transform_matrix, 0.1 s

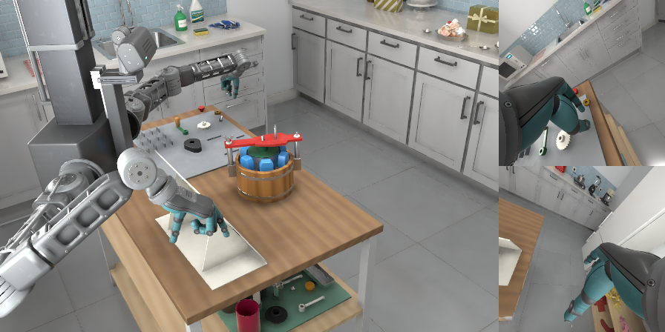R 399 -400 345, 0 0 -100, 98 18 0, 72, tips 15 -12 123, 16 105 124, 7 44 75, -10 40 66. L 310 889 139, -1 1 -100, 67 -74 -1, 10, tips 15 -29 124, 15 -64 125, 6 -44 74, -10 -40 66. Base. Camera 618 -1254 1035, -10 85 -51, 99 8 -6
right matrix: -0.175 0.985 -0.003 0.399 0.985 0.175 -0.001 -0.400 -0.001 -0.004 -1.000 0.345; gripper: 0.072; thumb: 0.015 -0.012 0.123; index: 0.016 0.105 0.124; middle: 0.007 0.044 0.075; ring: -0.010 0.040 0.066
left matrix: 0.745 0.668 -0.006 0.310 0.668 -0.744 0.007 0.889 0.000 -0.010 -1.000 0.139; gripper: 0.010; thumb: 0.015 -0.029 0.124; index: 0.015 -0.064 0.125; middle: 0.006 -0.044 0.074; ring: -0.010 -0.040 0.066
base: 0.000 0.000 0.000

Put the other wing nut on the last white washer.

right gripper: 0.071; middle: 0.007 0.044 0.074; ring: -0.010 0.041 0.065
left matrix: 0.624 0.781 -0.008 0.279 0.781 -0.624 0.006 0.887 0.000 -0.010 -1.000 0.112; thumb: 0.015 -0.029 0.125; index: 0.015 -0.065 0.126
